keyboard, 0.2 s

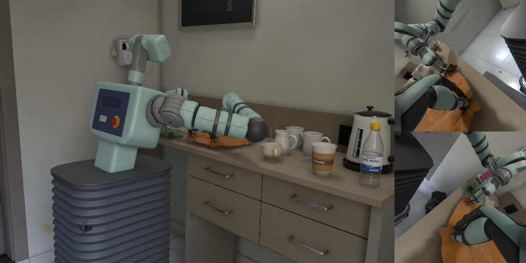R 86 374 1682, 2 100 2, -66 0 75, 0, tips 14 35 105, 19 46 105, 3 42 106. L -23 375 1794, 2 100 2, -69 0 72, 0, tips 15 -39 105, 17 -49 105, 3 -40 106. Base. Camera 1259, 0 20 98, 100 -2 0

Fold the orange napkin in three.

R> a5 f7 s4 L> a5 f7 s4 k1 j1
